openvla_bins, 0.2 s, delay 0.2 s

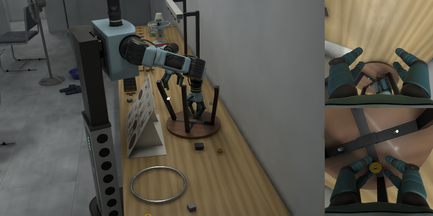R 183 32 2072, 0 92 38, -81 -23 55, 26, tips 18 -21 131, 19 22 131, -19 20 131, -19 -21 131. L 62 -134 2185, 5 89 46, 89 -25 39, 70, tips 18 43 131, 19 -43 131, -19 -43 131, -19 43 131. Base. Camera 1025, -5 -89 -46

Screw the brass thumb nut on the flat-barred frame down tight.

128 128 129 127 130 129 67 128 128 128 128 128 128 128 128 128 128 131 128 128 128 128 128 128 128 160 128 128 128 128 128 128 128 128 128 128 128 128 128 128 128
